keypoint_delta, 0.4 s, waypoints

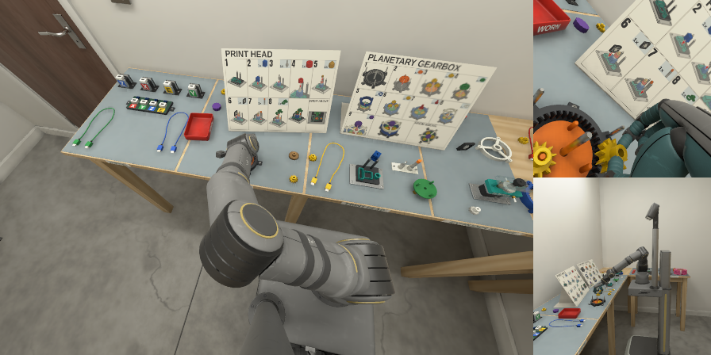R -56 619 432, 2 100 5, 16 -5 99, 4, tips 15 26 90, 15 49 91, 6 37 53. Base. Camera 685, 0 89 47, 100 0 0

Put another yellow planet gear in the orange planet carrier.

R499508500499500503498501494t501507497i501494497m500500500 B500501500
